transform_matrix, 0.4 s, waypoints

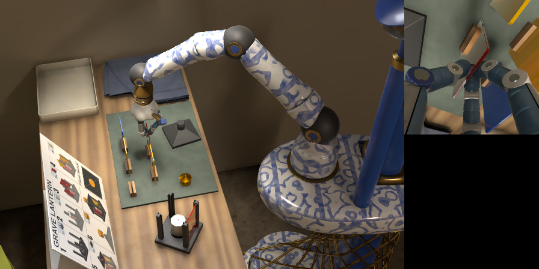R 583 -178 940, 1 -1 -100, 98 20 1, 0, tips 0 -9 146, 5 3 146, -5 3 146. Base. Camera 426 1212 2384, -1 -69 -73, -100 3 -1
matrix: -0.199 0.980 0.011 0.583 0.980 0.200 -0.009 -0.178 -0.011 0.009 -1.000 0.940; gripper: 0.000; thumb: 0.000 -0.009 0.146; index: 0.005 0.003 0.146; middle: -0.005 0.003 0.146
base: 0.000 0.000 0.000

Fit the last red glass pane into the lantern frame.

matrix: -0.191 0.982 0.011 0.582 0.982 0.191 -0.009 -0.178 -0.011 0.010 -1.000 0.964; gripper: 0.045; thumb: 0.000 0.022 0.122; index: -0.030 -0.018 0.107; middle: 0.029 -0.018 0.108
